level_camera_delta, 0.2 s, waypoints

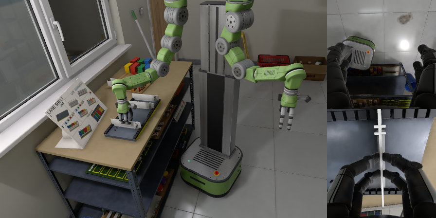R -321 892 1212, 0 100 1, -34 1 -94, 0, tips 18 -7 146, 18 7 146, -18 7 145, -18 -7 146. L 538 790 990, 0 100 0, -38 0 -93, 126, tips 18 74 147, 18 -74 147, -18 -74 147, -18 74 147. Base. Camera 957, -6 56 83, 99 10 0

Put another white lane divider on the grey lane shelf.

R501499500500500500509t500495500i500505500m500505500r500494500 L500500500500501500500 B500500500
